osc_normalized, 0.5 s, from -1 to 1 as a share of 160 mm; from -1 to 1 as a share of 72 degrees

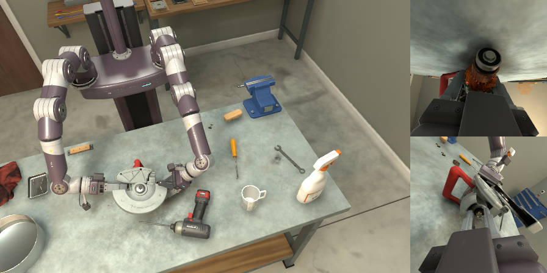R 560 -120 984, 18 93 -32, 71 10 70, 24. L 591 25 934, -7 -78 -62, 98 -18 11, 62. Base. Camera 1210 42 2007, -60 16 -78, 30 95 -3

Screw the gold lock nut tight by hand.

[0.000, -0.001, -0.006, -0.143, -0.743, 0.249, 0.49, -0.001, 0.000, 0.000, 0.000, 0.000, 0.000, -0.10, 0.000, 0.000, 0.000]
